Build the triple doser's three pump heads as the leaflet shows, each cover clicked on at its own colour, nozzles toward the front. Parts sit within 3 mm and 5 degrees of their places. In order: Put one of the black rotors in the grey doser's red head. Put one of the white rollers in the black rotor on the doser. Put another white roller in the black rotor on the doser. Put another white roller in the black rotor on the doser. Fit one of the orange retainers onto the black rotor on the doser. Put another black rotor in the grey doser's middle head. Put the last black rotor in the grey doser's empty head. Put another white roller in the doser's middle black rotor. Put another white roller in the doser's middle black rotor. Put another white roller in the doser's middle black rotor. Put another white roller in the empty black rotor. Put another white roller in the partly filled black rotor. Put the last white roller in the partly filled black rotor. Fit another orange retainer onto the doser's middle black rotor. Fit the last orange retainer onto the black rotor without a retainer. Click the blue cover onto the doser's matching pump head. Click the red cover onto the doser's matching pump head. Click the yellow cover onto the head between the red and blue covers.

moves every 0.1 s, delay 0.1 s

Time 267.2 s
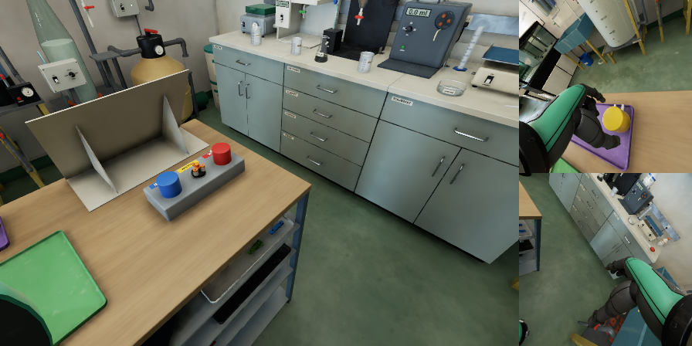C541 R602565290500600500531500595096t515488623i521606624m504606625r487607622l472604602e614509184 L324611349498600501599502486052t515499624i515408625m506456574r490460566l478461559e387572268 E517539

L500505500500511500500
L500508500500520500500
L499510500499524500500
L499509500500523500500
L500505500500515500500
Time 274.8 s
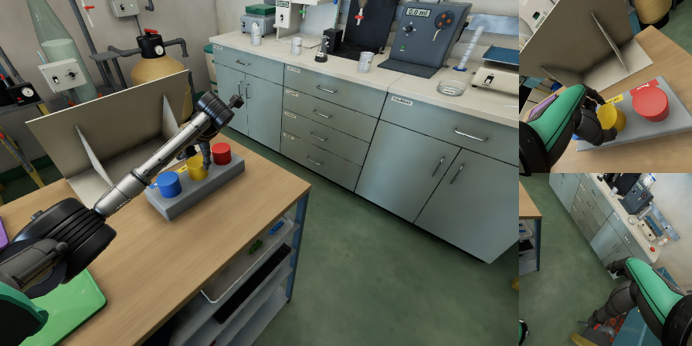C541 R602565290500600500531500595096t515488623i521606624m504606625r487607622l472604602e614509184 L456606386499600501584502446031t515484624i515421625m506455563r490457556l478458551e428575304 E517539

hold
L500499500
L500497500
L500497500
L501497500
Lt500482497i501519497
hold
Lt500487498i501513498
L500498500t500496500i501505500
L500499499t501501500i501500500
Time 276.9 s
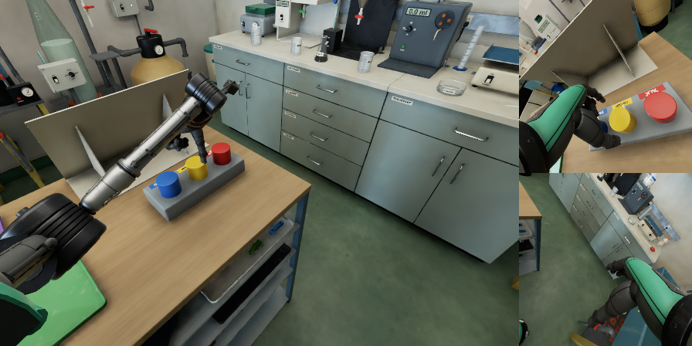C542 R602565290500600500531500595096t515488623i521606624m504606625r487607622l472604602e613509184 L452594383499600501583502444052t515499624i515408626m506457573r490459564l478460557e422573304 E517539

L473466480499504499500m500500501r500500501l500500501e453464494
L473467479499504500500e456464490
L474469480499505499500e464471487
L478474482499504499500e473479486
L482481485e480484488
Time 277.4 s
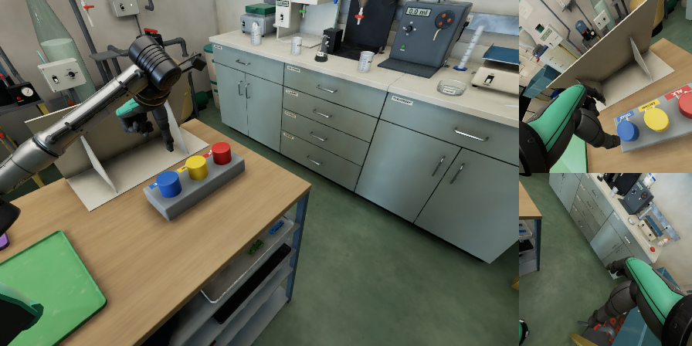C542 R602565290500600500531500595096t515488623i521606624m504606625r487607622l472604602e614508184 L438576372499600501578501437052t515499624i515408626m506457574r490460566l478461559e400557299 E517539

L487489490499501500500
L492496494
L496498498
hold
hold
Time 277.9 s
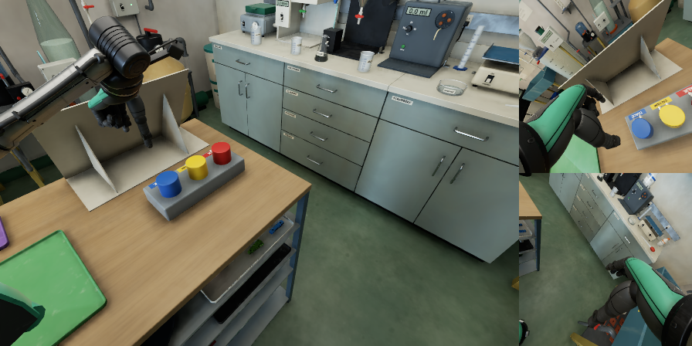C542 R602565290500600500531500595096t515488623i521606624m504606625r487607622l472604602e614508184 L432571367500600501576501435052t515499624i515408626m506457574r490460566l478461559e393552294 E517539

hold
hold
hold
hold
hold
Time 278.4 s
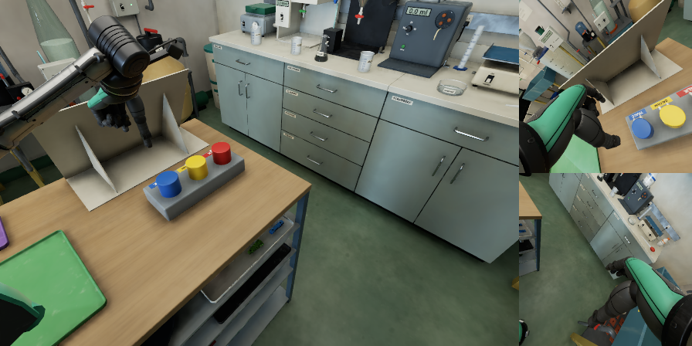C542 R602565290500600500531500595096t515488623i521606624m504606625r487607622l472604602e613508184 L431571367500600500576500436052t515499624i515408626m506457574r490460566l478461559e393552294 E517539

hold
hold
hold
hold
hold
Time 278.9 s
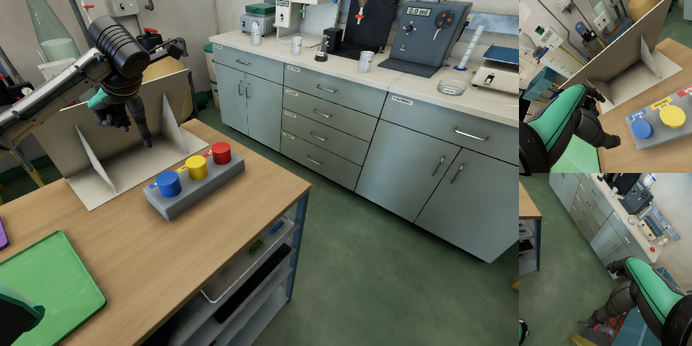C542 R602565290500600500531500595096t515488623i521606624m504606625r487607622l472604602e614508184 L431571367500600500576500436052t515499624i515408626m506457574r490460566l478461559e393552294 E517539

done
